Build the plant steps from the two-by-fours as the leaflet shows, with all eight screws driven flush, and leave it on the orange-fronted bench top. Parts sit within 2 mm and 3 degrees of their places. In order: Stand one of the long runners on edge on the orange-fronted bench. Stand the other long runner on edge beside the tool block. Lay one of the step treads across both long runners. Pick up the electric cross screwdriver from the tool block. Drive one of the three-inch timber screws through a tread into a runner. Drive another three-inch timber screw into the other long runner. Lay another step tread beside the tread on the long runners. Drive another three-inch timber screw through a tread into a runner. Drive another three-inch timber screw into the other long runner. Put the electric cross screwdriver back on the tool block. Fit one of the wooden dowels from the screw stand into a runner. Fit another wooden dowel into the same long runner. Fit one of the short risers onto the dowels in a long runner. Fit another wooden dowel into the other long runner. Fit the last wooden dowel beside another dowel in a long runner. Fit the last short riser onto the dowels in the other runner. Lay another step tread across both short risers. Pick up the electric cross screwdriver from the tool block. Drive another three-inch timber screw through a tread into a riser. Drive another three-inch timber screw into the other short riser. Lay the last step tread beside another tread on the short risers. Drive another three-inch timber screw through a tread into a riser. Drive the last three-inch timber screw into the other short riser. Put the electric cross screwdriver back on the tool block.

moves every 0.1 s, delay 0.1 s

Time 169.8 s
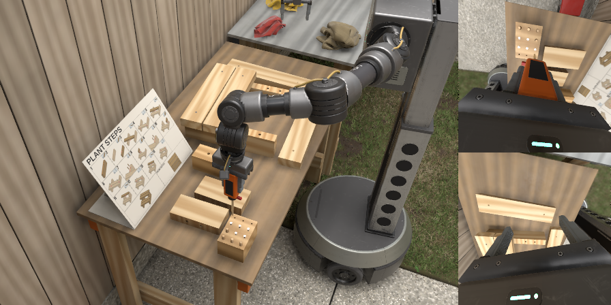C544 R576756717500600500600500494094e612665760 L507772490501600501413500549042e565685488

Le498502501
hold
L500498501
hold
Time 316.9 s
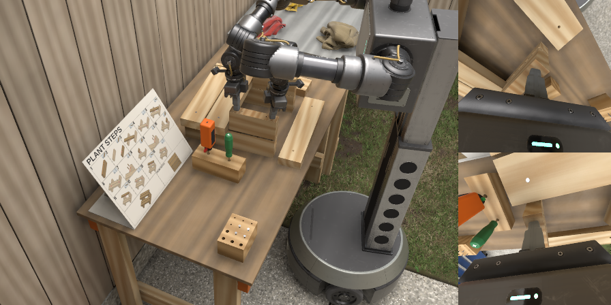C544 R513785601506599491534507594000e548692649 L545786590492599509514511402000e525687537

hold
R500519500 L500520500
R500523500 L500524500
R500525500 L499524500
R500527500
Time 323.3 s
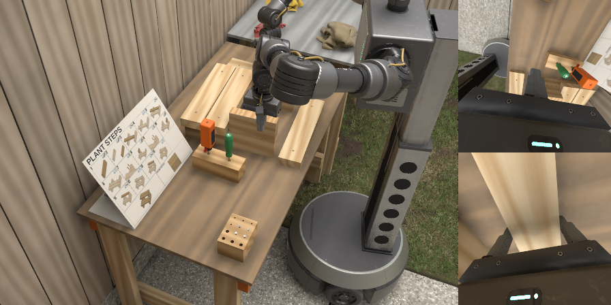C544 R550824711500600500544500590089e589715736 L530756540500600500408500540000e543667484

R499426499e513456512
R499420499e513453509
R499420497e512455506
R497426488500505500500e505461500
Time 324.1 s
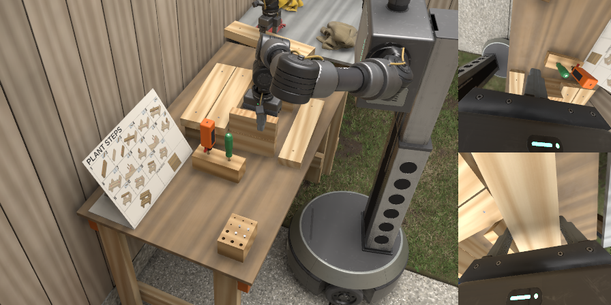C544 R548774702500600500560500580089e593685738 L530756540499600500408500540000e543667484

R486492444500529500500e462492467
R487498446500530500500e463490464
R487499447499531500500e465492462
R488499447500531500500e467496463
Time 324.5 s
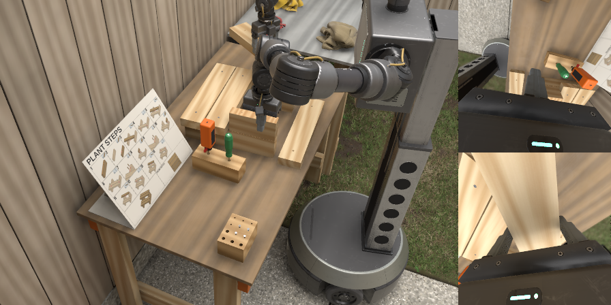C544 R542772681501600500587499549089e579680726 L530756540500600500408500540000e543667484

R488499447500531500500e469501463
R488499447500531500500e470502460
R487499446499530500500e472503458
R487499446499529500500e474504456
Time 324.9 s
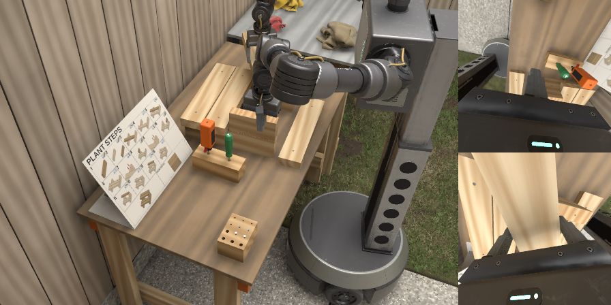C544 R537773660501600500600499508089e566680711 L530756540499600500408499540000e543667484

R488500447500526501500e477499453
R490502450500522501500e480497451
R490504456500517501500e484498457
R493510469500511500500e488507469
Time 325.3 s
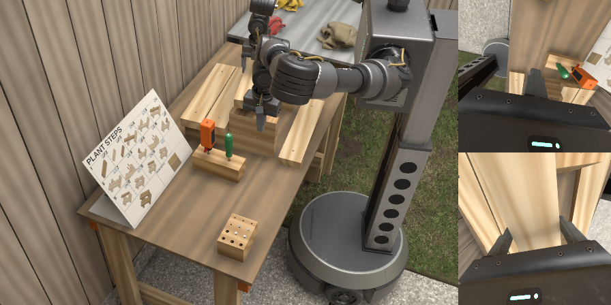C544 R532774640500600500596500473089e556680693 L530756540500600500408500540000e543667484

R496516482499506500500e492513482
R499513494e496511492
Re499504498
R501498501500500500500
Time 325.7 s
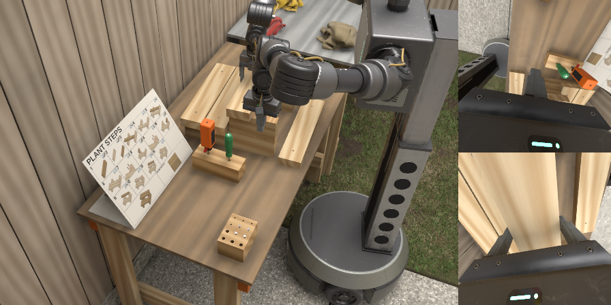C544 R530780634500600500594500466089e552684685 L530756540500600500408500540000e543667484

hold
hold
hold
R499503501
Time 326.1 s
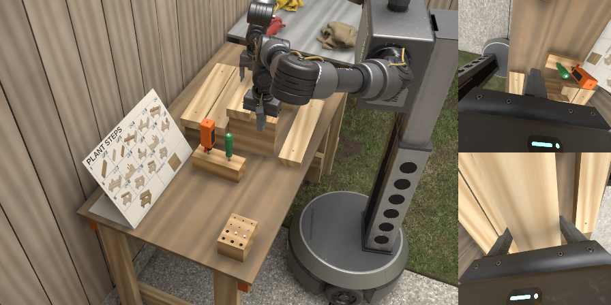C544 R530779634500600500594499466089e552684685 L530756540499600500408499540000e543667484

R498508501
R499508501
hold
hold
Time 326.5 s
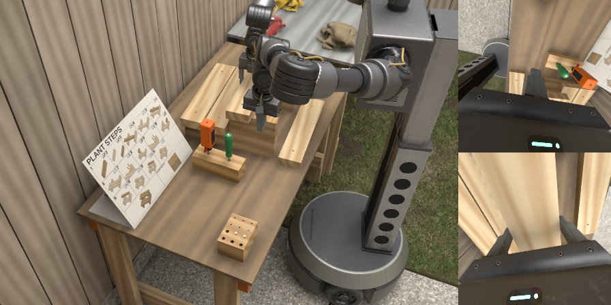C544 R530782634500600500594500466089e552686684 L530756540500600500408500540000e543667484

R501498499
R501497499
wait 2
R501498500
R501499500
hold
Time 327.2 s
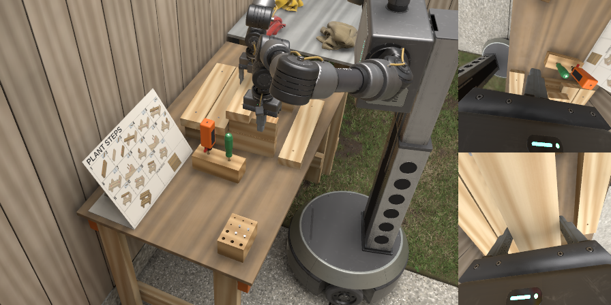C544 R530782634500600500594500466089e552686684 L530756540500600500408500540000e543667484

hold
R501501500500500500517 L490503507500507500540
R501497500 L479507515500515500540
R501480501 L470510522500524500540
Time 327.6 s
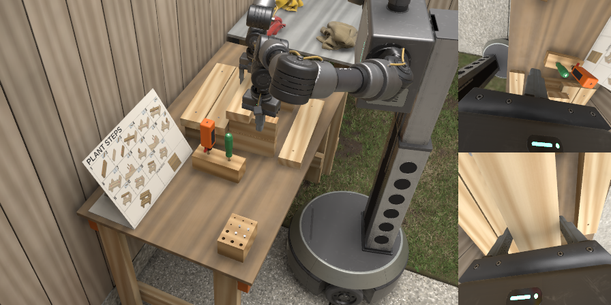C544 R530782634500600500594500466093e552686684 L528757541499600500411499545000e543667484

R502462507500499499500 L467510524500531500540
R512458525500495500500e516467526 L467510524500535500540
R523466545500491500500e525470546 L468509523500537501538e486502532
R530475559500487500500e532477557 L470509522500538501500e487501532
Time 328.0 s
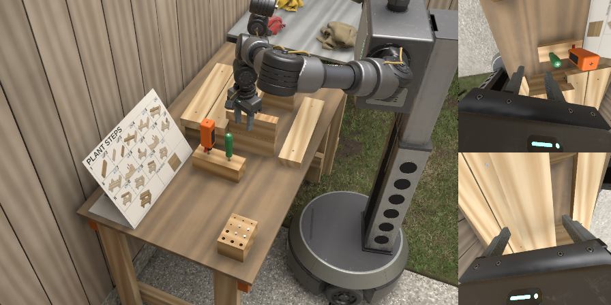C544 R533770639500600500595500470106e555678689 L516761550501600500436500577050e536669495

R532480563500484499500e536483559 L470508523500539501500e489501532
R531484562500483499500e539487557 L470509522500539500500
R530485559500484499500e542490553 L469510521500538500500
R526486552501487499500 L468509521500537501500
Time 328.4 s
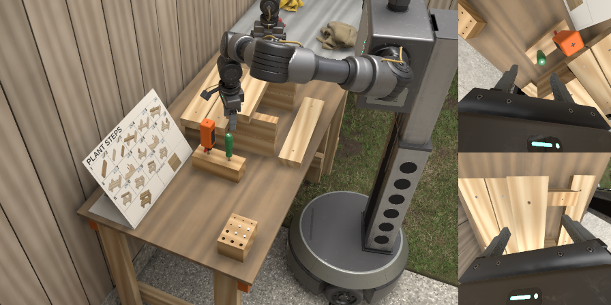C544 R545762663500600499599500490106e568671711 L504764559501600500482500598066e532670508

R524487546501489500500 L469509521500535501500
R519490538501492500500e534491528 L471508521500531501500
R515492529500495500500e528488518 L473508519500526500500
R508495516e516489508 L476507517500520501500e495513526
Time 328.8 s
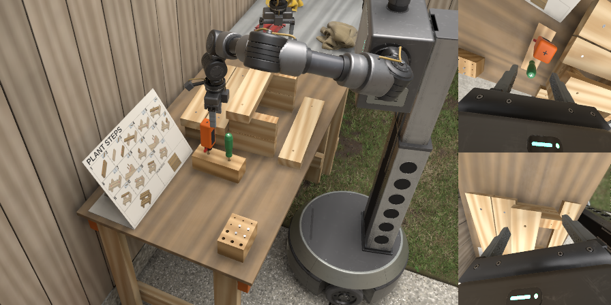C544 R553757680499600500600501503106e584668726 L492768567500600500527500596066e528672522

L481506512500514500500e495514520
R500500500 L488504507501507500500e497510511
hold
L499500500500500501500
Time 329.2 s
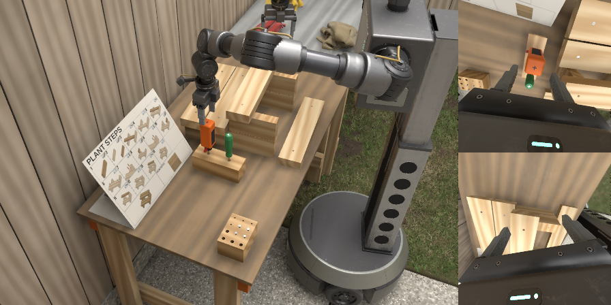C544 R555757682500600500600500504106e588665729 L486770572501600500542500591066e526676531

L501499500
hold
L500508500
L500522500
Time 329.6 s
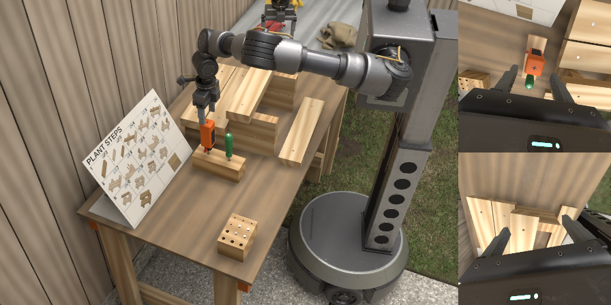C544 R555757682500600500600500504106e588665729 L486770572500600500542500591066e527676531

L501535499
L501541500
L500541500
L500538500e496531503
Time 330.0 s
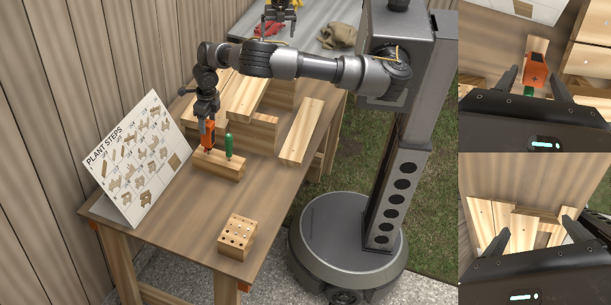C544 R555757682500600500600500504106e588665729 L486783572500600500542500591066e525684531

L500532500e497529501
L501526500
L500517500
L500508500
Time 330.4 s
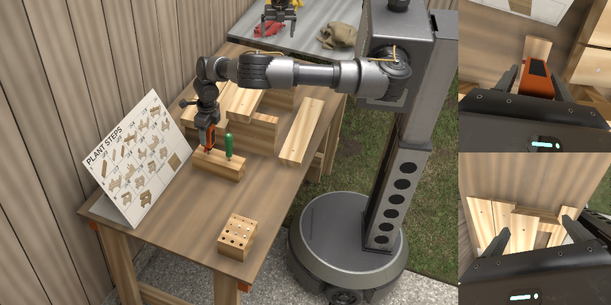C544 R555757682500600500600500504106e588665729 L486795572500600500542500591066e524695532

R501500500
hold
L501499500500501500460
hold
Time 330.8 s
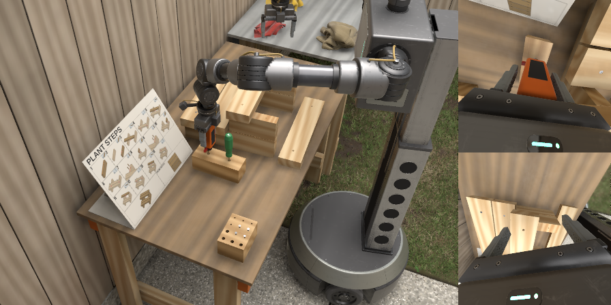C544 R555757682500600500600500504106e588665729 L486796572500600500542500591066e524696533

L500500500500500500500
hold
hold
hold
hold
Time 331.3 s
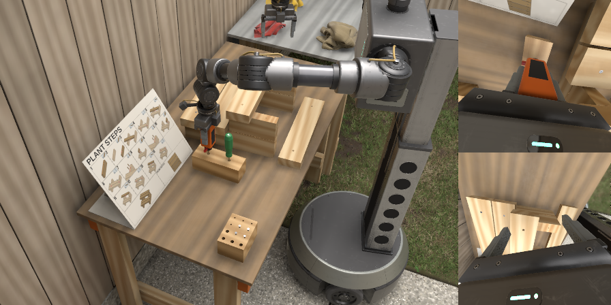C544 R555757682500600500600500504106e588665729 L486796572500600500542500591042e524696533

hold
L500486499
L500470499
L500453500
L500447497
L500445485
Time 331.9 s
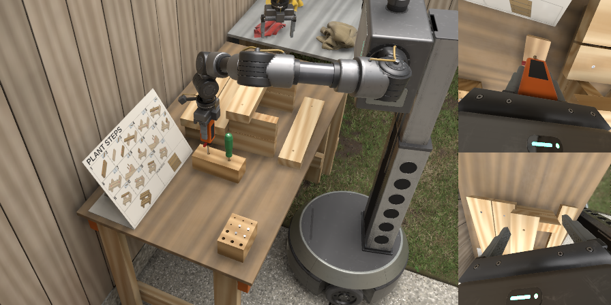C544 R555757682500600500600500504106e588665729 L486787572500600500542500591042e524690531

L500450469
L500467449
L500485433
L502498424e513493444
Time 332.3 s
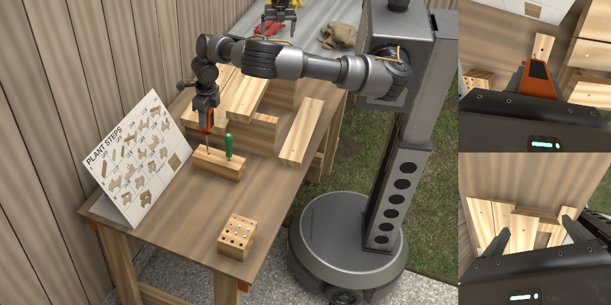C544 R555757683500600500600500504106e588665729 L486769562500600500543500591042e527677520

L504500422
L510500424
L518499427e525505439
L528499430e531506437
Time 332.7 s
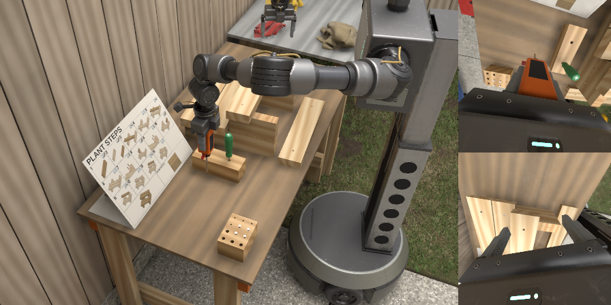C544 R555757682500600500600500504106e588665729 L487769532500600500542500591042e533676498

L535499432
L540499436
L542500441
L540502449
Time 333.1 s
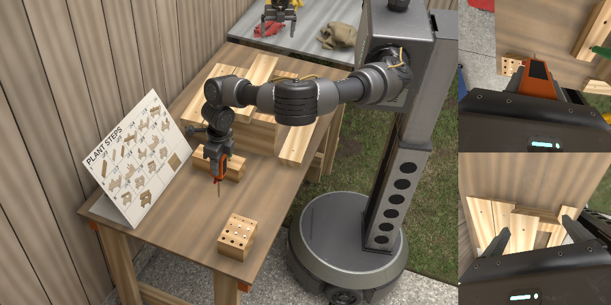C544 R555757682500600500600500504106e588665729 L499769506500600500543500591042e546678473

L534504457
L523510470499500499500
L514515482
L506513493
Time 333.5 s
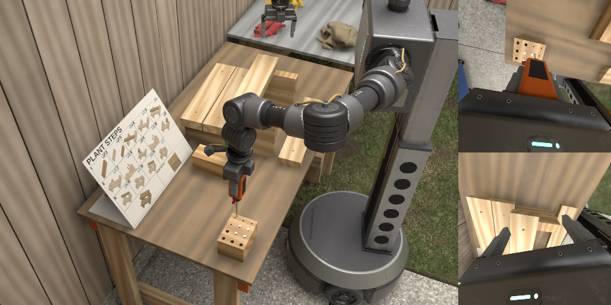C544 R555756682500600500600500504106e588665729 L512771488500600500542500591042e560682458

hold
L500499500
hold
hold
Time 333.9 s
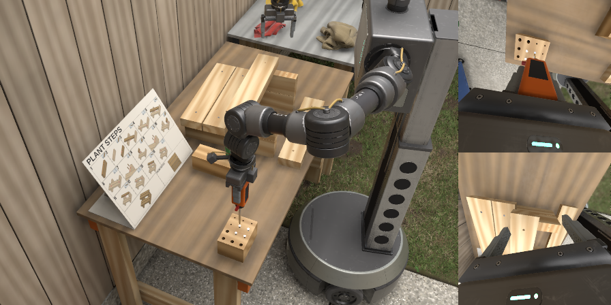C544 R555757682500600500600500504106e588665729 L513775486501600499543500591042e561684457

hold
L500503501
L500507502
L500508502
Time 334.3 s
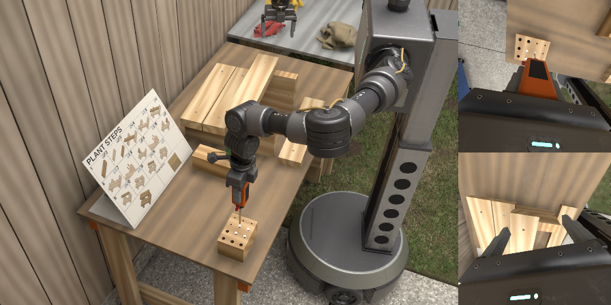C544 R555757682500600500600500504106e588665729 L513775486500600499542500591042e561684457

L500505501
L500503500
L500503500
L501502500
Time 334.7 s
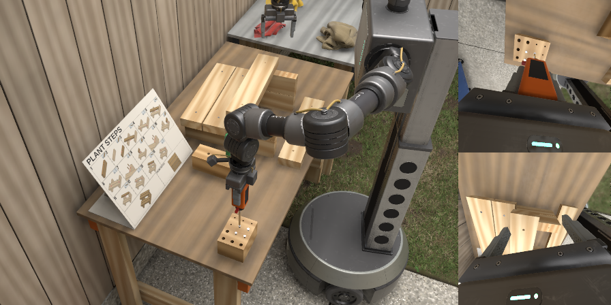C544 R555757682500600500600500504106e588665729 L513778486501600499542500591042e560685457

hold
hold
hold
hold
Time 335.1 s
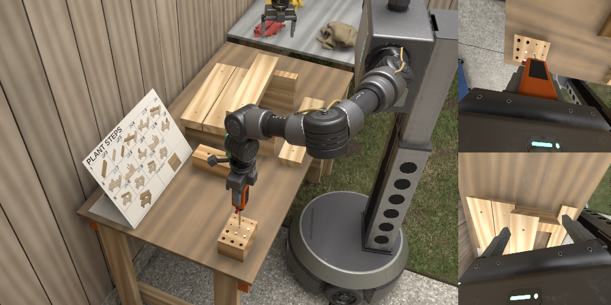C544 R555757682500600500600500504106e588665729 L513778486500600499542500591042e560685457

L500501500
hold
hold
L500497500
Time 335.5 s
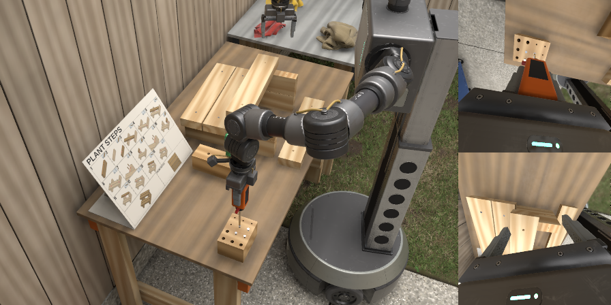C544 R555757682500600500600500504106e588665729 L513778486500600499542500591042e560685457

L500492499
L500487500
L500484501e502492500
L500482501e503490500
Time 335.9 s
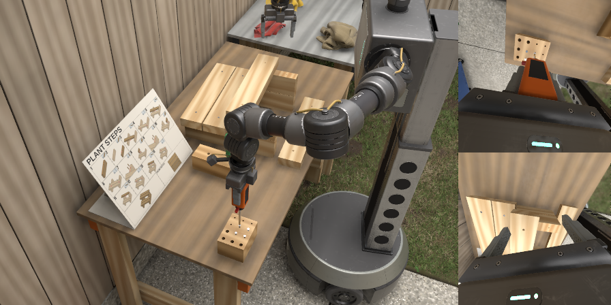C544 R555757682500600500600500504106e588665729 L513776486501600499542500591042e561685457

L500481501e503490500
L500481500e503491500
L500481500
L501481500
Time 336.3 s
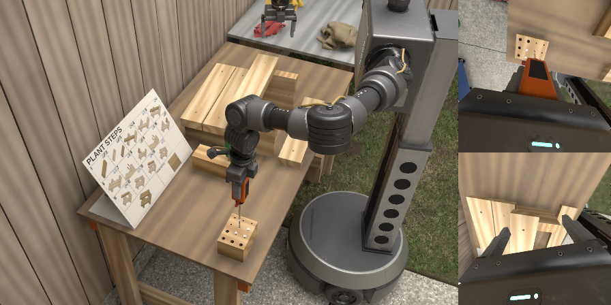C544 R555757682500600500600500504106e588665729 L513769486500600499542500591042e562681457

L501480500
L501479501
L500478501
L500479501
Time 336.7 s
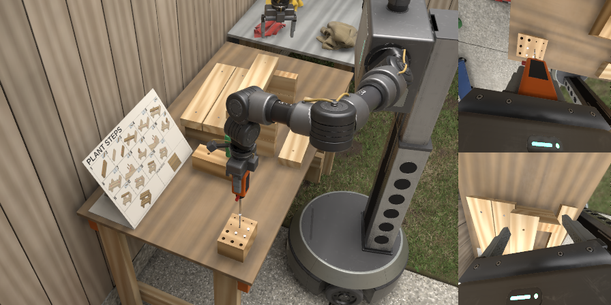C544 R555757682500600500600500504106e588665729 L513762486501600499542500591042e563678457

L500482500
L500489500
hold
hold
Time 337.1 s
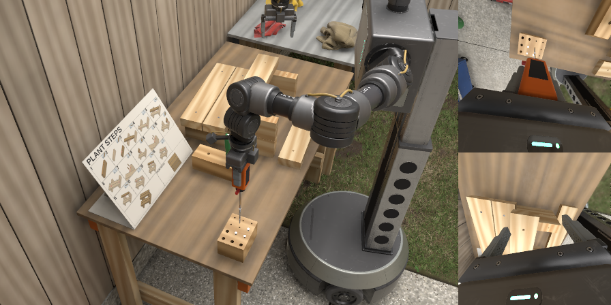C544 R555757682500600500600500504106e588665729 L513756486501600499542500591042e564676457

hold
L501489500
L501480500e504487502
L501471501e505479504
L501472501e505477506
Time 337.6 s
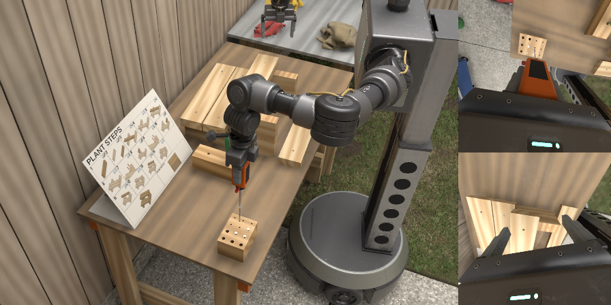C544 R555757682500600500600500504106e588665729 L513752486500600500542500591042e565674457

L500480501e503483505
L500491500
hold
hold
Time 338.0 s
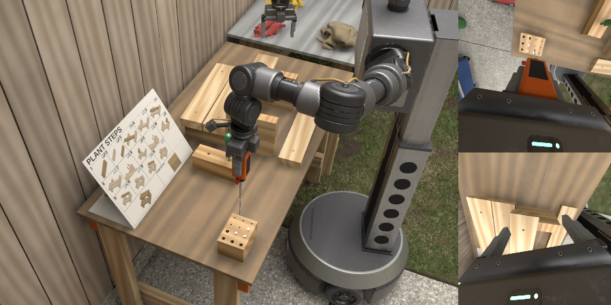C544 R555757682500600500600500504106e588665729 L513745487500600499542500591042e566668459

hold
B500500496
B500500486
B500500470
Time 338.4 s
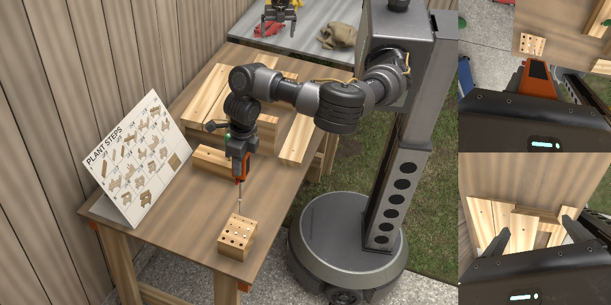C544 R555757682500600500600500504106e588665729 L513745487501600499543500590042e565668459

R501500502 L500498502 B500500455
L499498503 B500500443
L500498504 B500500433
R502500502 B500500428
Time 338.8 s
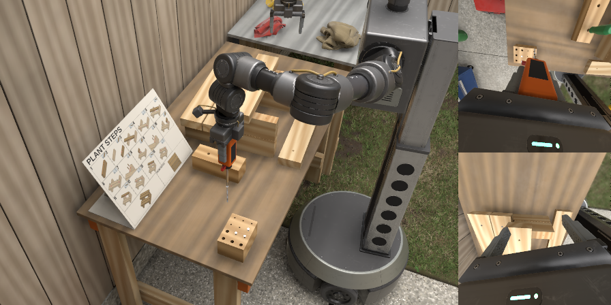C544 R566756693500600500600500492106e605665735 L501745503500600500553500585042e550668470

B500500427
B500500429
B500500434
B500500444
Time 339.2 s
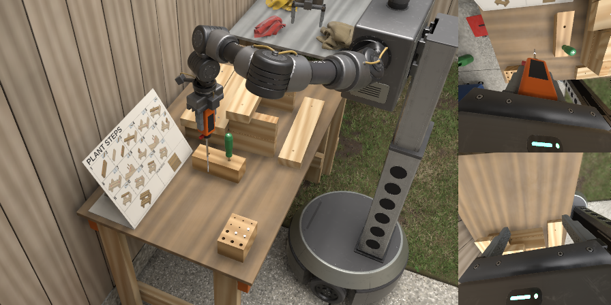C544 R590757708500600500596500471106e637665741 L486745537500600499570500571042e526668494

R500500499 B500500456
R499500499 L500499498 B500500471
B500500486
R498499498 L500499497
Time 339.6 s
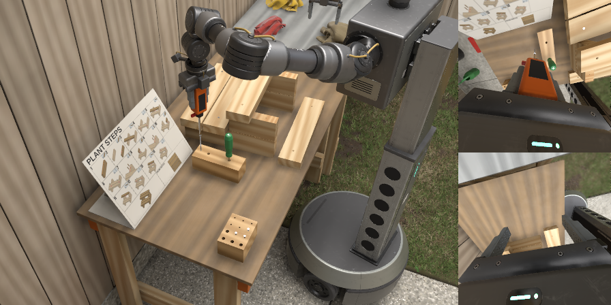C544 R607757715500600500591500458106e657665741 L480745560500600499579501561042e514668511

L500499497
hold
hold
hold
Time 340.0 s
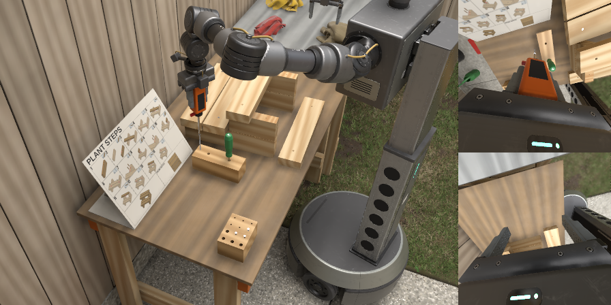C544 R606756714500600500591500458106e658665740 L480745560500600499579500561042e514668511

hold
hold
hold
L505494516
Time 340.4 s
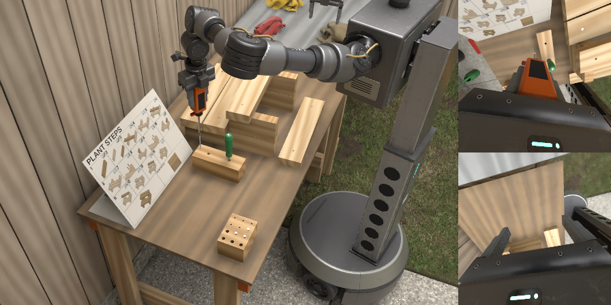C544 R607757715500600500591500458106e658665740 L480745560500600499579500561042e514668511

L510489534e496483524
L516484553e496472539
L519481563e496471547
L521479569e496475552
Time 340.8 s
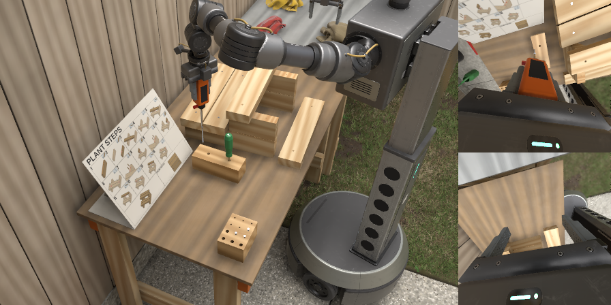C544 R606756714500600500591500458106e658665740 L483742570500600499579500561042e513662519

L521479569e497479555
L520480568e500481557
L521480568e503482559
L525480568e509480559
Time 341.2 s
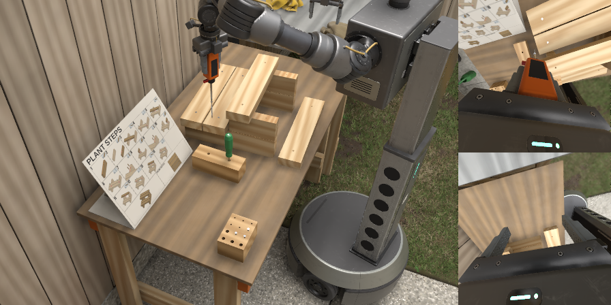C544 R607757715500600500591500458106e658665740 L491735596500600499579501561042e512654540

L529479566e516477557
L534479564e520478555
L539478560e520483551
L543479556e521487547
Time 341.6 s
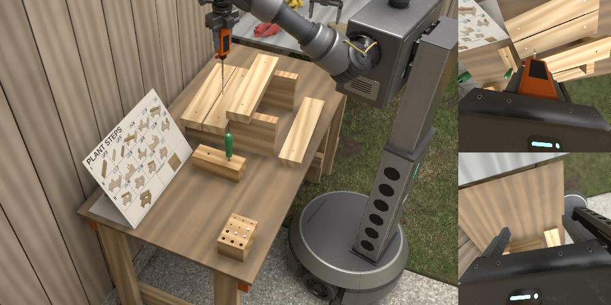C544 R607757715500600500591500458106e658665740 L501727622500600499579501561042e517645563

L547480554e524488546
L548480552e529486545
L550480552e536483544
L549481551e539486543
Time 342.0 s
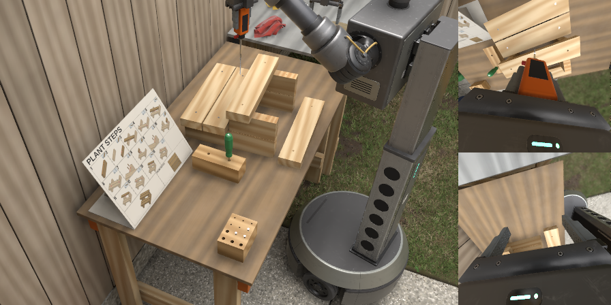C544 R607757715500600500591500458106e658665740 L519720643500600499579501561042e527640582

L547486548e537493542
L541496542e528502538
L532507534e519508532
L519518522e506512521
